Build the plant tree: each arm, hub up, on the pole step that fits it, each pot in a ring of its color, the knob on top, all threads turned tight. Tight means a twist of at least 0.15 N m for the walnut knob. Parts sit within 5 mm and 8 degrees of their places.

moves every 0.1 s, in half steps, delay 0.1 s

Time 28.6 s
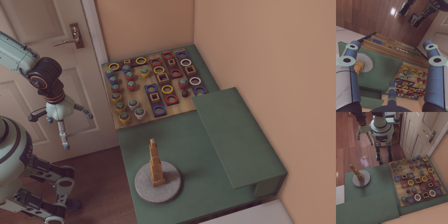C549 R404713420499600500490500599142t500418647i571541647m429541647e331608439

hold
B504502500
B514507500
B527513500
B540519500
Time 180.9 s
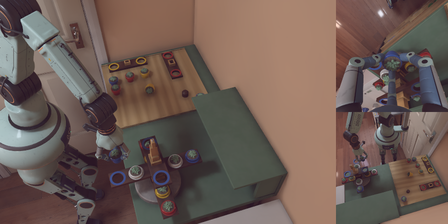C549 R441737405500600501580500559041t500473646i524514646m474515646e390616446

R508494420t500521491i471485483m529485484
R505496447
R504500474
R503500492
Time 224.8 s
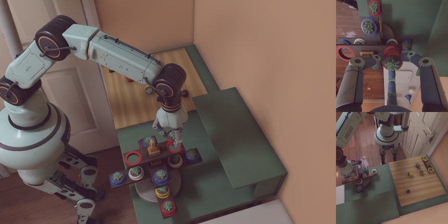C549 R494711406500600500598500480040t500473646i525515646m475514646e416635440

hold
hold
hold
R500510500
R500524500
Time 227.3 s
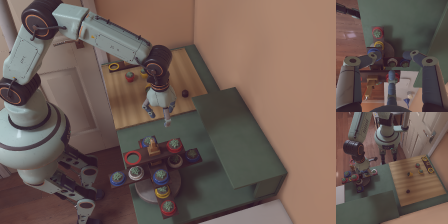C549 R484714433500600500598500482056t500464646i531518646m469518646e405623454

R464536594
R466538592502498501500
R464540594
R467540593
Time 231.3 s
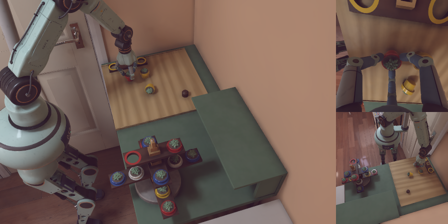C549 R440766545500600500599500489040t500471645i524514645m476514645e405636506

R505436447500472500500
R507438426498466499500
R507446414498464499500
R508452408499464502500
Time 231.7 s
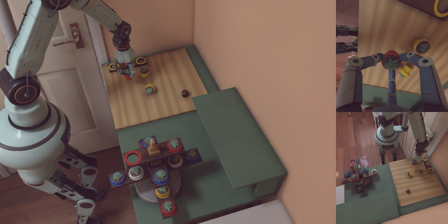C549 R441753532501600501599499511040t500471645i524514645m476514645e399627495

R511456405499464502500
R512460403498464499500
R510460402498462499500
R510462402497462501500
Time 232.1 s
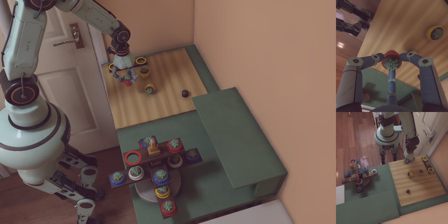C549 R444744512500600501593499537040t500471645i524514645m476514645e393619482

R512464399497462501500
R512466399498464499500
R511466400498464499500
R510466398497462501500
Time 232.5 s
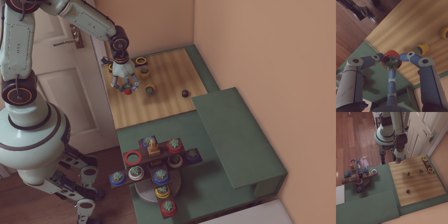C549 R446735488500600501577499564040t500471645i524514645m476514645e385613470

R513468397497462501500
R514470400498464499500
R514470400497464498500
R512470399496464500500
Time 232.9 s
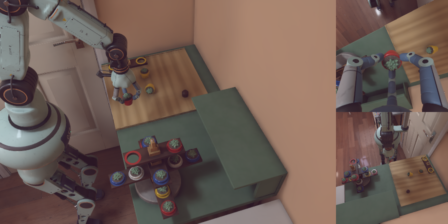C549 R449728466500600501555499583040t500471645i524514645m476514645e381611464

R514470400497464501500
R516472396497464501500
R516472396498462499500
R516472399498464499500
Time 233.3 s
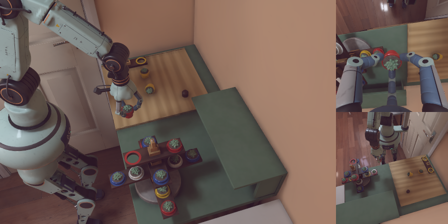C549 R452722444500600501531499595040t500471645i524514645m476514645e381611460

R516472396497464501500
R516474396497462501500
R516474399497462498500
R516476396497464498500
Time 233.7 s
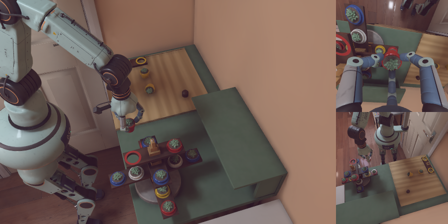C549 R455716422500600501503499600040t500471645i524514645m476514645e385613454

R516476399497464501500
R516478404497464501500
R515482410497468501500
R511488431498476499500
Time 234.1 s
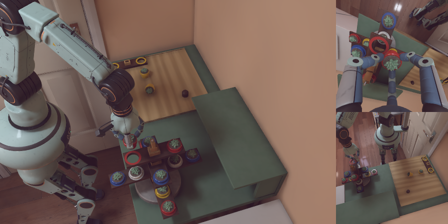C549 R458711401500600500477500597040t500471645i524514645m476514645e391617446

R507494455498484499500
R504498479
R502500494
hold
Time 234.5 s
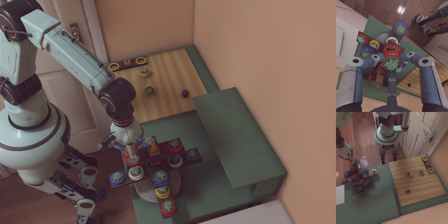C549 R459711395500600500470500595040t500471645i524514645m476514645e393619443

hold
hold
R501512503
R501524503
R499536502
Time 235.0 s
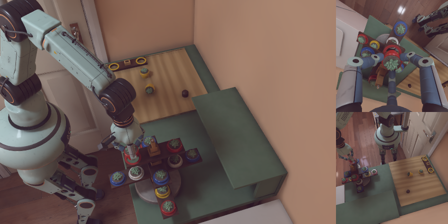C549 R459712395500600500470500595040t500471645i524514645m476514645e393619443

R499540502t500521491i473484485m527483484
R499534502t500507497i490494496m510494496
R500524500t500499500i501500500m499500500
R500512500t500497500i502502500m498502500
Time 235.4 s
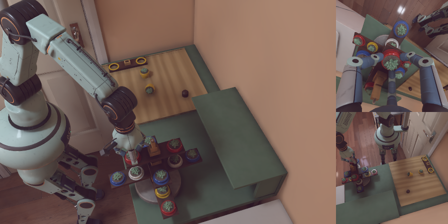C549 R459720395500600500470500595042t500470645i524514645m475514645e395620441

R500504500t500497500i503502500m498502500
hold
hold
R500480500t500502501i498499501m502498501
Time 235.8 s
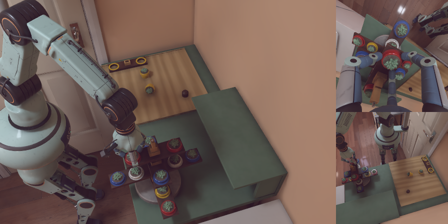C549 R459721395500600500470500595048t500467645i527516645m473516646e396620441

R501460503
R498452518t500502501m503498501
R494454536502498501500t500503500i497498500
R492468566502494501500t500504500m502499500
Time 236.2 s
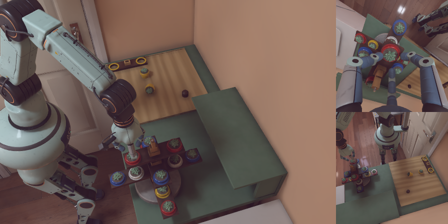C549 R459713398500600500470500595044t500469646i526515646m475514647e393618443

R489490592500490500500t500502500m504498499
R485508606500482500500t500508498i489494496m512493495
R485518606500476500500t500502499i497498499m504498498
R486526605502472501500t500507498i491495497m508495497
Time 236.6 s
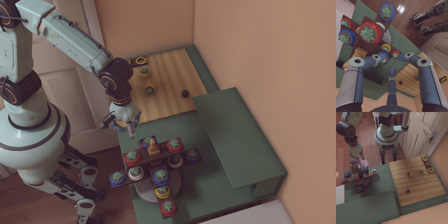C549 R456711418500600499460501592029t500475645i519511645m482510644e386614452

R487530603502470501500t500497502i505503503m493504503
R486532605502470501500t500497502
R486532605502470501500
R486534605503470499500
